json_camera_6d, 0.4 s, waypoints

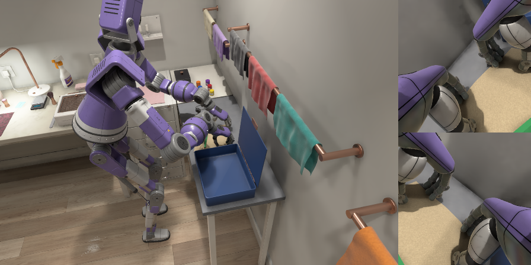R 122 56 1488, 6 75 66, 97 -21 15, 39, tips 15 20 124, 21 74 125, 4 74 125, -12 75 122. L 120 -23 1580, 6 76 65, -96 -12 24, 38, tips 15 -20 124, 21 -74 125, 4 -74 125, -12 -74 122. Base. Camera 1757, -6 -75 -65
{"right": {"position": [0.122, 0.056, 1.488], "rotation": [-0.255, -0.625, 0.738, 0.965, -0.213, 0.153], "gripper": 0.039, "thumb": [0.015, 0.020, 0.124], "index": [0.021, 0.074, 0.125], "middle": [0.004, 0.074, 0.125], "ring": [-0.012, 0.075, 0.122]}, "left": {"position": [0.120, -0.023, 1.580], "rotation": [-0.262, 0.641, -0.721, -0.963, -0.125, 0.239], "gripper": 0.038, "thumb": [0.015, -0.020, 0.124], "index": [0.021, -0.074, 0.125], "middle": [0.004, -0.074, 0.125], "ring": [-0.012, -0.074, 0.122]}, "base": [0.000, 0.000, 0.000]}

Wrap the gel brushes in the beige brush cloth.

{"right": {"position": [0.122, 0.058, 1.489], "rotation": [-0.255, -0.624, 0.739, 0.965, -0.210, 0.156], "gripper": 0.028, "thumb": [0.015, 0.026, 0.124], "index": [0.021, 0.067, 0.125], "middle": [0.004, 0.068, 0.125], "ring": [-0.012, 0.067, 0.122]}, "left": {"position": [0.120, -0.022, 1.581], "rotation": [-0.262, 0.640, -0.722, -0.963, -0.128, 0.236], "gripper": 0.027, "thumb": [0.015, -0.026, 0.124], "index": [0.021, -0.068, 0.125], "middle": [0.004, -0.066, 0.125], "ring": [-0.012, -0.067, 0.122]}, "base": [0.000, 0.000, 0.000]}
